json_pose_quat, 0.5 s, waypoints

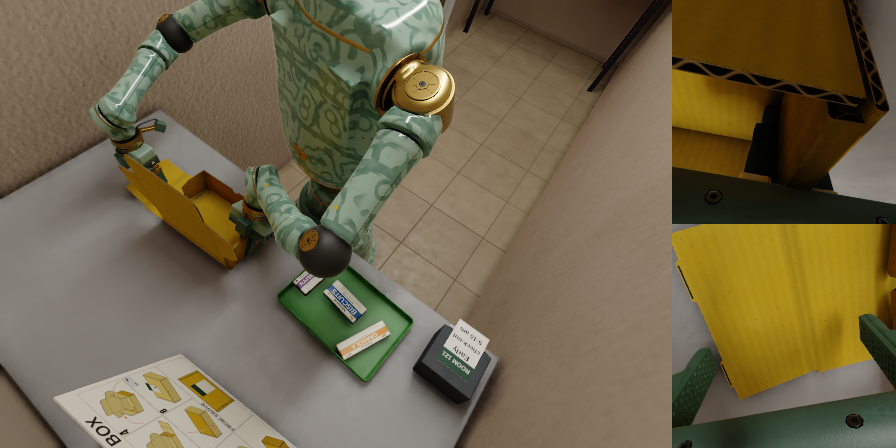R 475 -243 48, -4 13 -99, -30 95 13, 110. L 374 82 23, 40 11 -91, -28 96 -1, 9. Base. Camera 540 543 876, -40 -38 -84, -78 61 9
{"right": {"position": [0.475, -0.243, 0.048], "rotation": [0.008, 0.150, -0.986, -0.065], "gripper": 0.110}, "left": {"position": [0.374, 0.082, 0.023], "rotation": [0.209, -0.139, 0.968, 0.027], "gripper": 0.009}, "base": [0.000, 0.000, 0.000]}

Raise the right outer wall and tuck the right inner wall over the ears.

{"right": {"position": [0.474, -0.237, 0.044], "rotation": [0.022, 0.149, -0.976, -0.156]}, "left": {"position": [0.376, 0.084, 0.016], "rotation": [0.233, -0.137, 0.962, 0.031], "gripper": 0.008}}
